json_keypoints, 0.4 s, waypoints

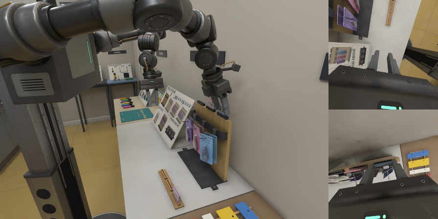R 664 -100 309, 33 10 -94, 28 -96 0, 49. L 395 86 282, 6 -25 -97, -96 -28 1, 24. Base. Camera 448 -710 543, 0 94 -34, 100 -2 -5
{"right": {"points": [624.3, -112.1, 421.9, 653.9, -67.2, 309.2, 673.5, -133.5, 309.1]}, "left": {"points": [387.3, 116.2, 398.2, 373.8, 80.0, 282.5, 415.9, 92.4, 282.0]}, "base": [0.0, 0.0, 0.000]}

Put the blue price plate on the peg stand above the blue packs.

{"right": {"points": [624.4, -112.2, 421.7, 651.8, -59.9, 309.0, 675.6, -140.9, 308.9]}, "left": {"points": [386.6, 115.9, 398.5, 374.0, 80.1, 282.6, 416.2, 92.4, 282.5]}, "base": [-0.1, 0.0, 0.000]}
